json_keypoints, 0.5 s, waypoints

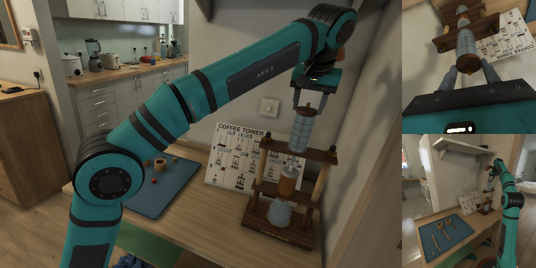R 386 -651 480, 31 -18 -93, 50 87 0, 56. Base. Camera -217 -338 676, 90 -1 -44, 1 -100 4
{"arm": {"points": [348.4, -629.4, 592.4, 366.8, -683.3, 480.2, 404.7, -617.9, 480.5]}, "base": [0.0, 0.0, 0.000]}

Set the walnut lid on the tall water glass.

{"arm": {"points": [347.6, -628.7, 588.2, 362.8, -689.6, 476.5, 407.8, -612.1, 476.4]}, "base": [0.0, 0.1, 0.000]}
